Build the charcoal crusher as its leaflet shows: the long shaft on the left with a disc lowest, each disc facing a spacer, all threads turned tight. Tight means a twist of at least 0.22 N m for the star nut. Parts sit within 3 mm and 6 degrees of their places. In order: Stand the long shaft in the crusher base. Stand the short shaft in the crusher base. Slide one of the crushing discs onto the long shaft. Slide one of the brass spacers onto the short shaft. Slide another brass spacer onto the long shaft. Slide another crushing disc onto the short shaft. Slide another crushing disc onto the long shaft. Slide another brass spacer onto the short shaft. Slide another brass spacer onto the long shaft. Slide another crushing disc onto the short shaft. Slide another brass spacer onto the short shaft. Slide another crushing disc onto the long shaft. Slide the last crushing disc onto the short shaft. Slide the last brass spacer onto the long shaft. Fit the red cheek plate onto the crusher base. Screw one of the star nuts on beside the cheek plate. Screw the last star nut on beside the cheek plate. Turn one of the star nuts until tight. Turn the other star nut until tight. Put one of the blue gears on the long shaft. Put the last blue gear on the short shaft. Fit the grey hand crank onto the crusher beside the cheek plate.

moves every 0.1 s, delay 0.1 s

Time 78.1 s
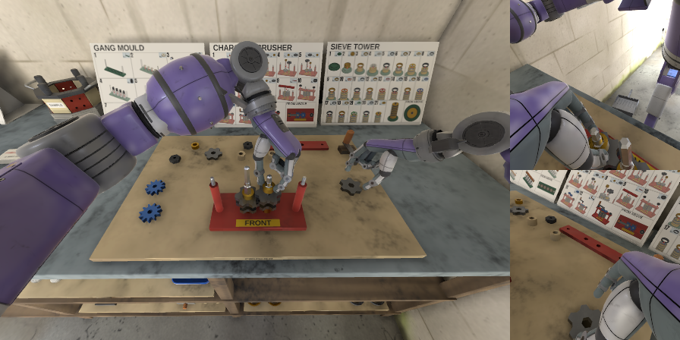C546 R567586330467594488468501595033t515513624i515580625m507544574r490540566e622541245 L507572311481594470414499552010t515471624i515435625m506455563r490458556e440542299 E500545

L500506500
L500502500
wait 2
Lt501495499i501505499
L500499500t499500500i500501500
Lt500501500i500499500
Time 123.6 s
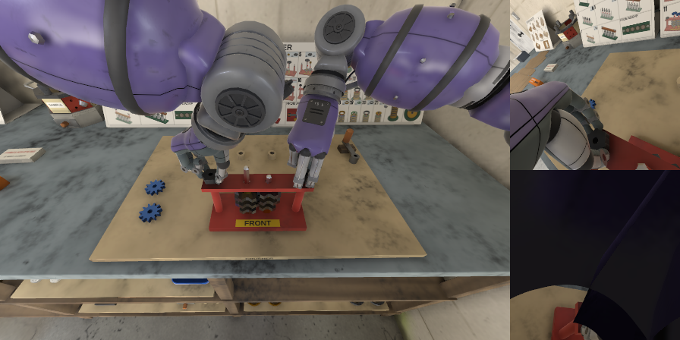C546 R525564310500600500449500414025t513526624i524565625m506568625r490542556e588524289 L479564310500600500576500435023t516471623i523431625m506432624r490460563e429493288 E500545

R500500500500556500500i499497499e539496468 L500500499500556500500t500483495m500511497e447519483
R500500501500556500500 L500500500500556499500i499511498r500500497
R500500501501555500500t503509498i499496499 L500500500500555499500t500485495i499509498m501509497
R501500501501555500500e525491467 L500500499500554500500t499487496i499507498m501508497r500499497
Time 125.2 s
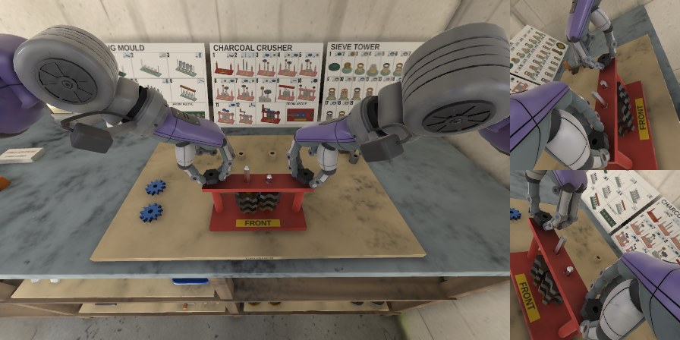C546 R525564310499600499449500586025t516527624i524567625m506568625r490544555e611516266 L479564310500600500406500465022t516471623i524434625m507434625r490457556e390514268 E500545

R502500502501548498500 L501500502500548501500t497493498m500503499
R503500502500553498500 L501500501499552501500t496494498i499501500e525510530
R503500502500555499500t499509498i498493498 L501500501499555500500t496495499i499500500m500502499
R502500501500555498500t499511497i498492498e447472527 L502500501500556500500t496496499e538504534
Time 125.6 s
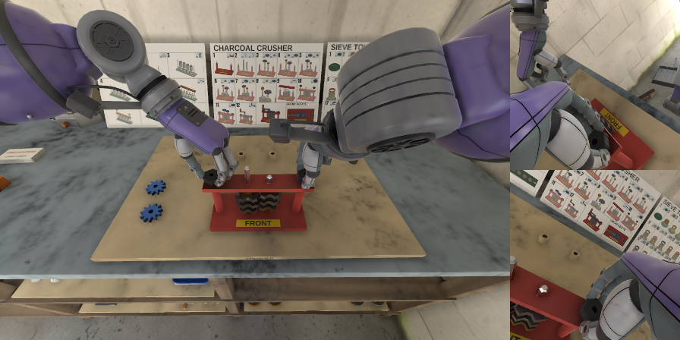C546 R525565310499600499522501598025t516526624i524566625m506566624r490544555e598510279 L478564310500600501407500537023t517472624i524433625m507433625r490457556e397518277 E500545

R502500501500556498500t499513497e446462517 L503500501500556501500m500502500r500500501
R503499500500556498500m501496499e450467510 L503500500500556501500m500501500
R504499500500551498500t500510498i499495499m500497500e459476506 L503500500500552501500t497497499
R503499500500532498500t500503500i500499500m500499500e476487503 L503500500499532501500t499499500r500500499
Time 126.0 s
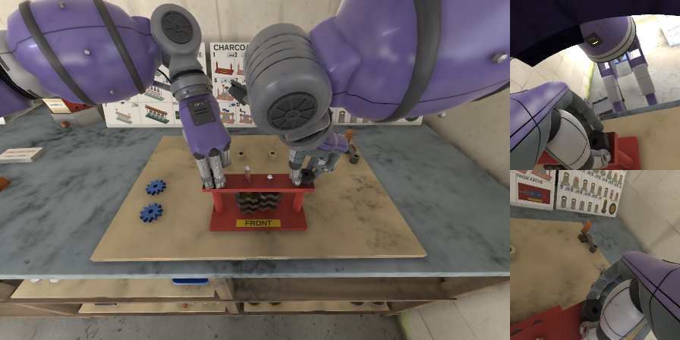C546 R525564310499600500586501550025t516525624i523565625m506565624r490544555e577497287 L478564310501600501465500594024t517472624i524433625m507433625r490457557e413519290 E500545

R503500500500508499500t500500499i500501500m499501500 L503500499499508501500t500501500i500499500m500500499r500500499
R503500499500480500500t500500499i500503500m500502500 L503501499500480501500t499502500m500499500
R502500499500459500500t500500499i500503500m500503500 L502501499500459501500t499502500i500498500m500497500
R501500500500450499500t499500500i500504500m500504500e535501485 L501500499499451501500t499502500i500498500m500497500e464498478
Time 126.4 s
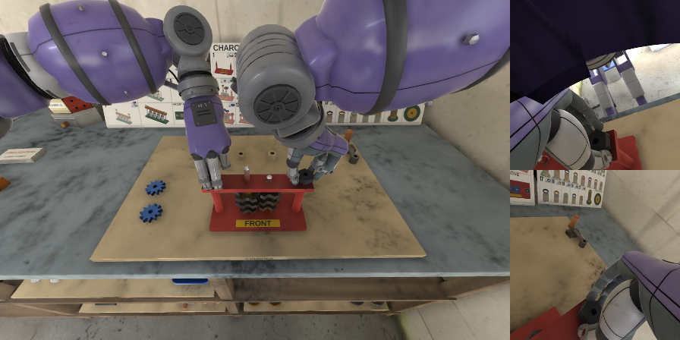C546 R525565310499600500585501553030t516522624i524567625m506566625r490544555e573494287 L479564310501600501461500592028t517474624i524431625m507432625r490457556e416520292 E500545

R500500501500448499500t500498500i500504500m500505500 L500499500499449500500t499505500i500495500m500495500r500501502
R500499500500448500500i500504500m500504500r500499502e548519479 L500499499499449500500t500505500m500495500r500501505e464494470
R500499499500449500500t500498500i500503500m500503500r500498505 L500500499499450500500t500505500r500501505
R501500499500450500500t499499500i500503500m500502500 L500500499500449500500r500501506
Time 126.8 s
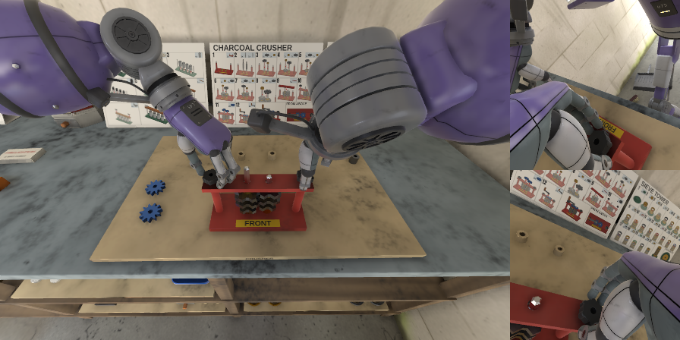C546 R525564310500600499524501597036t516520624i524572625m506572625r490543556e590498280 L479564310500600500408500540038t516480624i524427625m507426625r490459559e401518281 E500545

R501500500500450500500i500502501m500502501r500499505 L500500499500450500500t499501500r500501505e477486471
R500500501500452500500r500499505 L500499499500453499500r500501504
R501500501500455501500r500499505 L500499500500456499500t500499500
R501500501500457501500 L500500500500457499500r500500501
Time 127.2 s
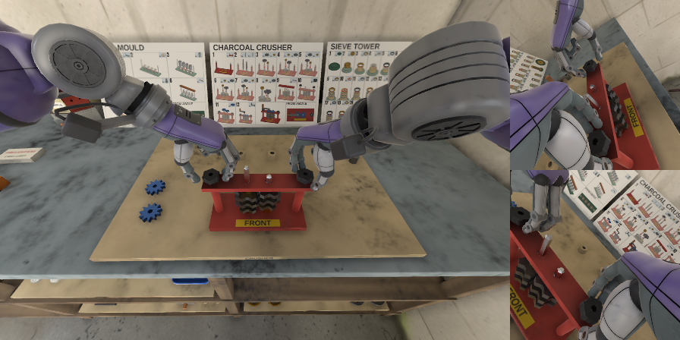C546 R525564310501600499453501588039t515520624i524574626m506574625r490541563e607508268 L479564310500600500405500469040t515482624i524426625m507426625r490460565e391513270 E500545

R500500501500458501500 L500500500499458499500r500500501e502492498
R500500501500458501500 L500500500500458500500e506500508
R500500501500458500500e497514509 L500500501500457500500
R501501501500455500500 L501500501500454500500
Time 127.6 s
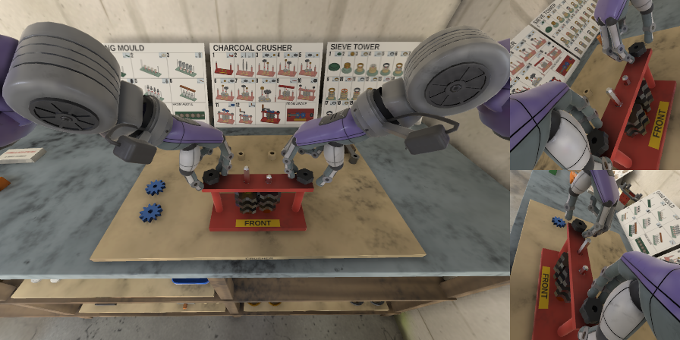C546 R525564310500600500410500543039t515520624i524574626m506574625r490541565e612514264 L479564310500600500442500419040t515481624i524426625m507426625r490460566e391510268 E500545

R501501500500453500500 L501500501500453500500
R500500500500450500500 L501499501500450500500
R499500500500449500500 L500499501500449500500
R499500500500449500500e469504532 L500500501500449500500e550478525
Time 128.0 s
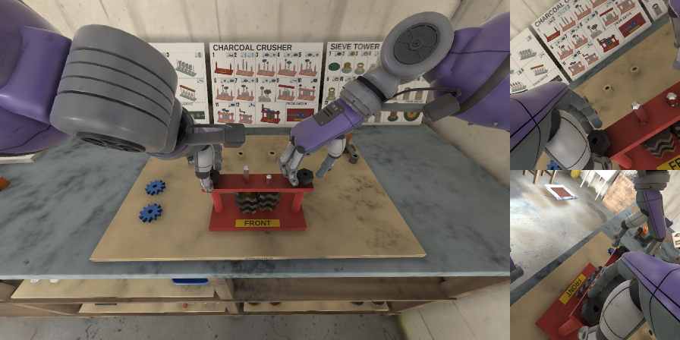C546 R525564310500600500404500473039t515520624i524574626m506574625r490541565e606521273 L479564310501600500510500401040t515481624i524426625m507426625r490460566e403504279 E500545

R500500500500449500500 L500501500499449501500
R500500500500449500500t500502501i500496500m500497500e463499528 L500500499499449501500t500498500i500502500m500502500e546489518
R500501500500450499500t500504501i500494500m500495500 L500501499499449501500t500495500i500505500m500505500e542486511
R499500500501452499500t500504500i500494500m500495500 L500500500499452501500e538482504
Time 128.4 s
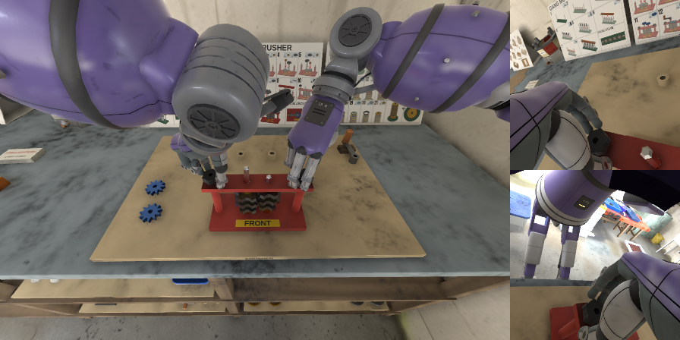C546 R525564310499600499449499414037t515521624i524572626m506573626r490541565e592522286 L479564310501600500576499435038t515480624i524427625m507427625r490460566e423498288 E500545

R500500500500470499500t500505500i500496500m500495500 L501499500500470500500t500496500i500505500m500505500
Rt500507499i500496499m500497499 Lt500497500
Rt501515496i499493498m500494497r500500498 L500500499500499500500t500501500i500501500m499500500
Rt500512497i499495499m500495498r500500497 Lt500494499i499504499m499502499r500500499
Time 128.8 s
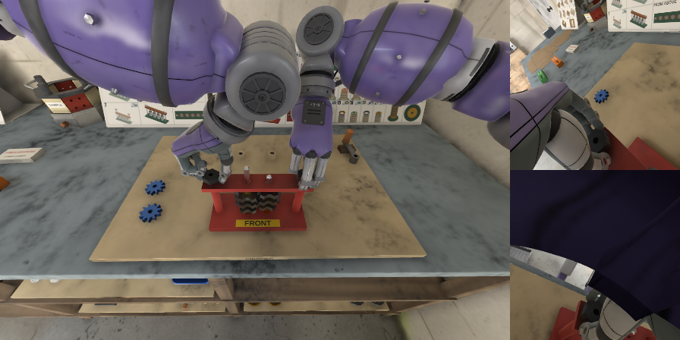C546 R525564310500600499483499402027t516525625i524566625m506568625r490541565e582522292 L479564310501600500594500467029t515475624i524431626m507432625r490460566e433493289 E500545

R500500499501504500500m500495498 L500500500500504500500t501488497i499507498m499505498r500500497
R500500499501523500500i500497500m500494499r500500497 L500500500500524500500t500491498i499505499m500504499e488497495
R500500499500544500500t500506499i500499500m500496500r500500497 L500500499500544500500t500490498i499506499m500504499r500500497
R500500500500553500500t500505499m500497499e539499475 L500500499500553500500t500489498i499505499m500505499r500500497e462502486
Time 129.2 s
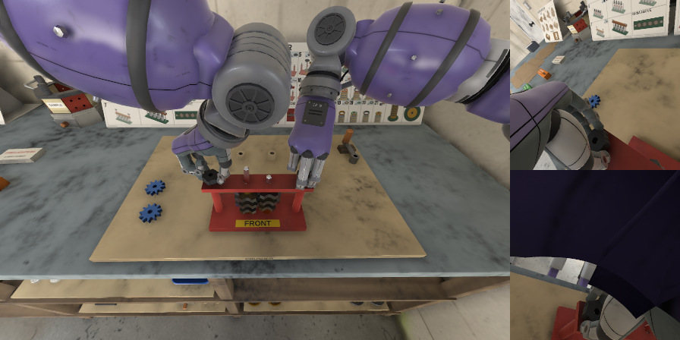C546 R525564310500600500460500408023t515528624i523563625m506568625r490541562e586522290 L479564310500600500583500445025t516473624i524432625m506433625r490460563e431493288 E500545

R499500501500555500500t500503499m500498499r500500497 L500500500500556500500t500488497i499507498m500506498
R500500501501555500500t500502500i500500499r500501498 L499500500500555500500t500488497r500500497e445523481
R500500502501555500500t500501500r500501499 L499500500500554500500t500485496i499509498m500509497r500500497
R500500502501555500500r500501501e528491467 L500500500500554500500t499486496
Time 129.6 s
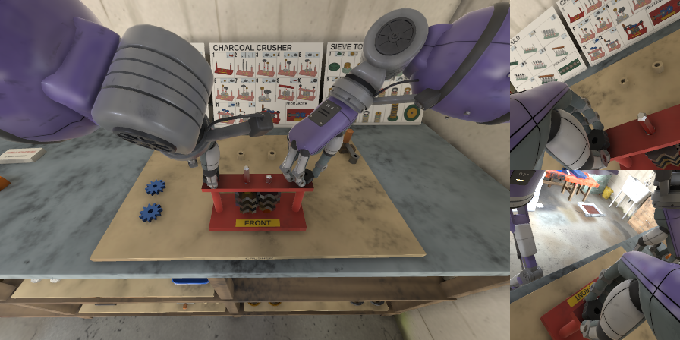C546 R525564310501600500405501469024t516528624i524565625m506569625r490541558e602521278 L479564310500600499515499401024t516472624i524433625m505433625r490460560e412498282 E500545

R501500502501553501500t499503499i499498500m500495499e521485470 L500500501500553499500t499488497i499507499m501508498r500499498
R501500502501549501500t498504499i499497500m500494499r499500500 L500500501500549499500t499489497i499505499m501506498r500499498
R501500502501546500500t498505499r500500498e507485485 L500500501501546499500t500491498i499503499m501505499
R502500503501545500500t498504499r500501498 L500500501500545500500t499493499i499502500m500504499r500499499
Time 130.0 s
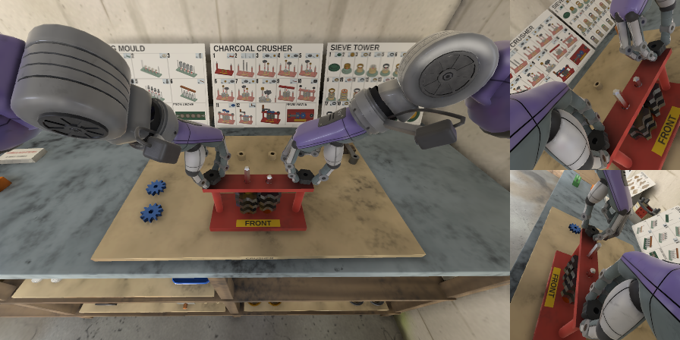C546 R525565310500600499410501543024t516528624i524565625m507569626r490542559e612517266 L479565310500600500442500418024t515473624i524435625m506433625r490459557e393508271 E500545

R503500502501544500500t498503500i500498500m500497499 L500500501500543500500t500494499i499501500m500503499r500498499
R503501503501544499500t498500500i500499500e491501513 L501500501500544500500t499496499i499501500r500499500e500507505
R503501503500545499500i499500500m500497499r500499502 L501500501501545500500t499497499i500500499m501502499r500500501
R503500503500547499500t498499500m499498499r500499503 L501501501501547500500t499498500r500501503
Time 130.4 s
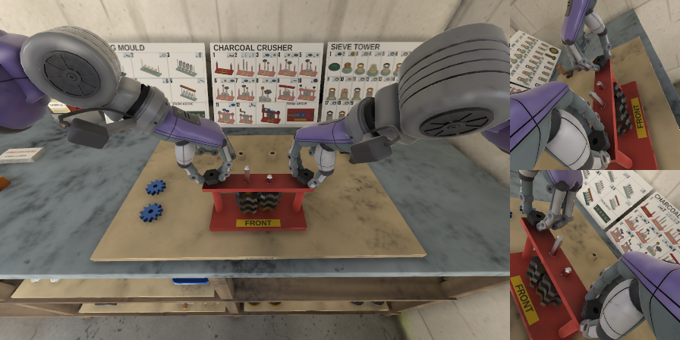C546 R525564310499600499455500589024t516528624i525565625m507569626r490543557e610513267 L479564310500600500404500471026t516474624i524434625m506433625r490457556e390514269 E500545

R503500502500550498500r500498504 L501501501500549500500i500499500r500501504e520511526
R503501502501554498500r500499503 L501500501500553500500t498493498i500501500m500503499
R503500501501556498500t499501500r500499503e449483534 L501500500500556501500t498490497i499502500m500504499r499500500e534506535
R503500501500557499500e447475525 L502501500500558501500t498492498r500499498
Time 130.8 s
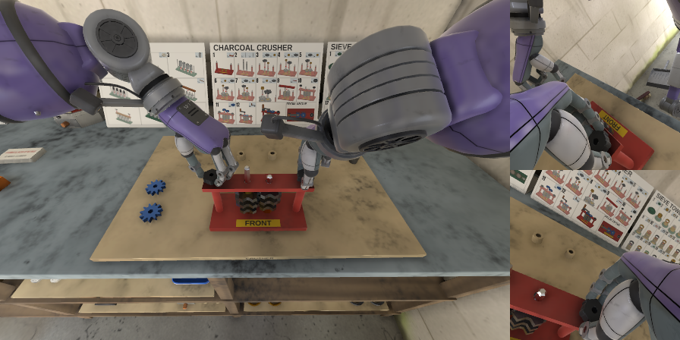C546 R525564310499600499530501595027t516525625i524566626m506568625r490541562e596508280 L478564310501600500410501544026t516475624i524434625m507433625r490459560e398518278 E500545

R502500501500555499500t499504499m500499500e449469515 L502500500500556501500t498491498i500503500
R502500500500555498500e453472509 L502500499501556501500r500499498
R502500500500543498500t500502500e466480504 L502500499500544501500t499495499i500501500m500502500r500500499
R502500500500522499500t501500500i500499500 L502501499500523501500t500499500i499499500m500499500r500501501
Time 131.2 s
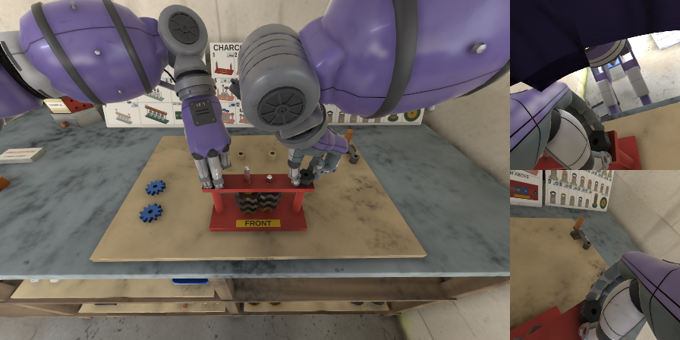C546 R525564310500600500590500544028t515523625i524566626m506567625r490540563e574496288 L479564310502600500471500596025t517475624i524435625m507434625r490457558e415519291 E500545

R502500499500496500500t501500500i500501500m500502500 L502501499501497502500t500501500i499498500
R501501499500470500500t501500500i500502500m500503500 L501501499500470502500t499501500i500498500m500498500e480499490
R500501500500454500500t500499500i500503500m500504500 L501500499500454501500t498502500i500498500m500497500
R500500500500449500500t499498500i500503500m500503500e539503483 L500500499500450501500t499502500i500498500m500496500e462498476
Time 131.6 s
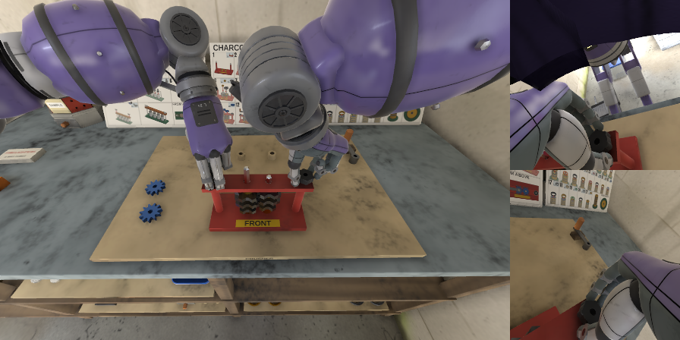C546 R525565310500600500581500559032t516521625i524568626m506569625r490540563e573494287 L479564310500600500454500589030t517477625i524431626m507432625r490458559e415520291 E500545

R500499500500448500500t499496499i500506500m500504500r500500501 L499500500500450500500t499504500i500495500m500495500r500500503
R500499500500449501500t499498499r500500502e551524478 L499500500500450500500t499503500i500495500m500496500r500501505e464495471
R500500500500449501500r500500502 L499500500500449500500r500501505
R501500500500449500500m500501500 L500500500500449500500r500501504e474488470
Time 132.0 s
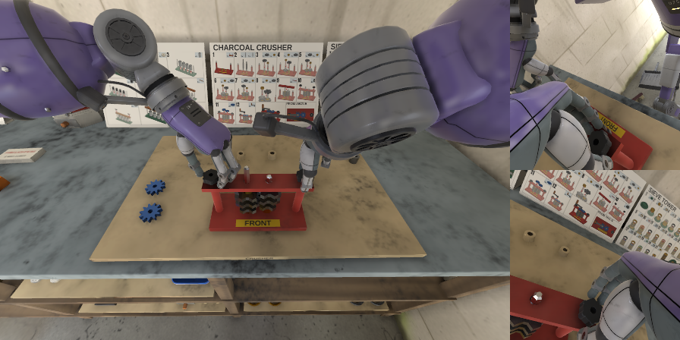C546 R525564310500600499517501599040t515518624i524574626m506573625r490540565e592499279 L479564310500600500406500533038t516480625i524427626m507427625r490459562e400518280 E500545

R501500500500451500500t500501500r500500501 L500500499500451499500t499500500
R500500500500454501500 L500499499500454499500
R500500500500456501500 L500500500500457499500r500500501
R501500501500458501500e513512486 L501500500500458500500
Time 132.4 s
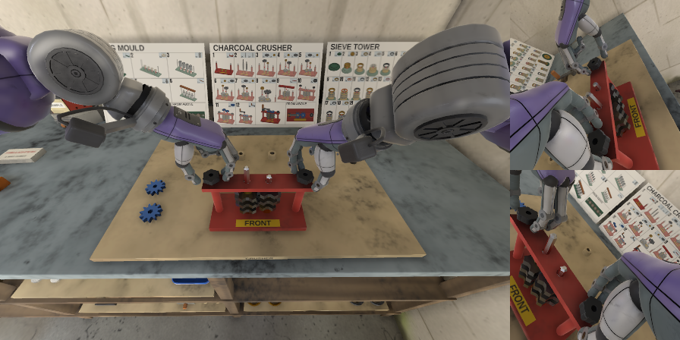C546 R525565310501600500447501585040t515519624i524574626m506574625r490540566e609510267 L479564310500600500407500462039t515481625i524426626m507426625r490460565e390513269 E500545

R500500501500459501500 L500500500499458500500e504493502
R500500501500457501500e501514504 L500499501500456500500e508500511
R500500501500456500500 L500500501500455500500
R501501501500455500500 L501500501500455500500
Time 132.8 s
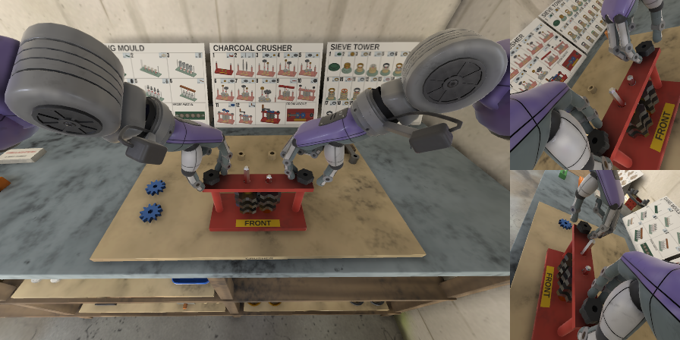C546 R525565310500600500407501537040t515519624i524574626m506574625r490540566e612515265 L479564310500600500448500414039t515481625i524426626m507426625r490460566e392510269 E500545

R500500500500452500500 L501499501500452500500
R500500500500449500500 L500500501500449500500e544479530
R500500500500448500500 L500501501500448500500
R499500500500449500500 L500500500500449501500e550480524
